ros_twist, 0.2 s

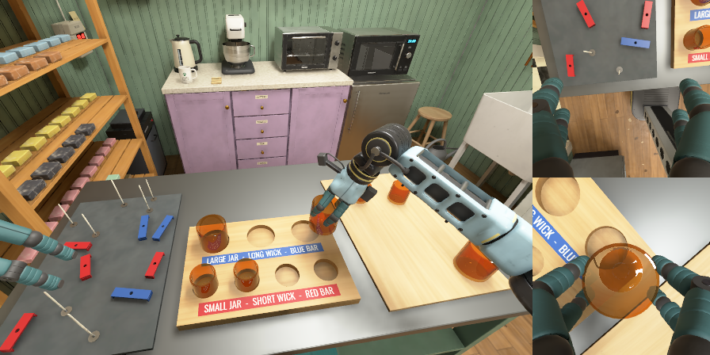R 559 -172 113, 21 30 -93, 82 -57 0, 57, tips 19 -37 131, 19 36 131, -19 36 131, -19 -37 131. L 322 320 266, 21 0 -98, 0 -100 0, 112, tips 19 66 131, 19 -66 131, -19 -66 131, -19 66 131. Base. Camera 139 -3 548, 78 -3 -62, -4 -100 0

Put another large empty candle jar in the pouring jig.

right_twist: {linear: {x: -0.018, y: 0.230, z: 0.015}, angular: {x: -0.02, y: 0.01, z: 0.02}}
right_gripper: {position: 0.042}
right_thumb: {thumb_x: 0.000, thumb_y: 0.000, thumb_z: 0.000}
right_index: {index_x: 0.000, index_y: 0.000, index_z: 0.000}
right_middle: {middle_x: 0.000, middle_y: 0.000, middle_z: 0.000}
right_ring: {ring_x: 0.000, ring_y: 0.000, ring_z: 0.000}
left_twist: {linear: {x: 0.000, y: 0.002, z: -0.001}, angular: {x: 0.00, y: 0.00, z: 0.00}}
left_gripper: {position: 0.112}
left_thumb: {thumb_x: 0.000, thumb_y: 0.000, thumb_z: 0.000}
left_index: {index_x: 0.000, index_y: 0.000, index_z: 0.000}
left_middle: {middle_x: 0.000, middle_y: 0.000, middle_z: 0.000}
left_ring: {ring_x: 0.000, ring_y: 0.000, ring_z: 0.000}
cmd_vel: {linear: {x: 0.000, y: 0.000}, angular: {z: 0.00}}
